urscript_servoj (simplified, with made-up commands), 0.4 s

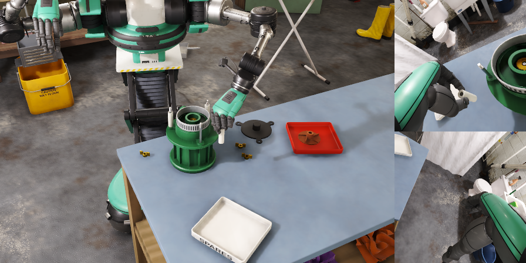R joints 80 73 -24 127 -92 110 -135, 362 -283 1240, 1 -1 -100, 100 0 1, 96, tips 15 -12 123, 21 106 124, 4 106 125, -13 107 122, -28 104 102. L joints 101 48 -96 74 113 -58 -34, 608 206 1028, 0 1 -100, -58 82 1, 4, tips 15 -32 124, 16 -58 125, 7 -44 64, -9 -41 57, -22 -41 52. Torso joints 282. Base. Camera 1574 -7 1782, -78 11 -61, 13 99 1
right: servoj([1.3918, 1.2728, -0.4138, 2.2216, -1.6098, 1.9242, -2.3500])
right: rq_move(0)
right: set_thumb([0.015, -0.012, 0.123])
right: set_index([0.021, 0.106, 0.124])
right: set_middle([0.004, 0.106, 0.125])
right: set_ring([-0.013, 0.107, 0.122])
right: set_little([-0.028, 0.104, 0.102])
left: servoj([1.7618, 0.8304, -1.6708, 1.2929, 1.9796, -1.0159, -0.5936])
left: rq_move(245)
left: set_thumb([0.015, -0.032, 0.124])
left: set_index([0.016, -0.058, 0.125])
left: set_middle([0.007, -0.044, 0.064])
left: set_ring([-0.009, -0.041, 0.057])
left: set_little([-0.022, -0.041, 0.052])
set_torso([0.282])
set_base([0.000, 0.000, 0.0000])

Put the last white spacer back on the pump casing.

right: servoj([1.3903, 1.2728, -0.4147, 2.2224, -1.6112, 1.9230, -2.3496])
left: servoj([1.8560, 0.7945, -1.6260, 1.3533, 1.9971, -1.1272, -0.5388])
left: rq_move(255)
left: set_thumb([0.016, -0.046, 0.120])
left: set_index([0.018, -0.045, 0.121])
left: set_middle([0.007, -0.045, 0.063])
left: set_ring([-0.010, -0.042, 0.056])
left: set_little([-0.022, -0.042, 0.051])
set_base([0.000, 0.000, 0.0001])
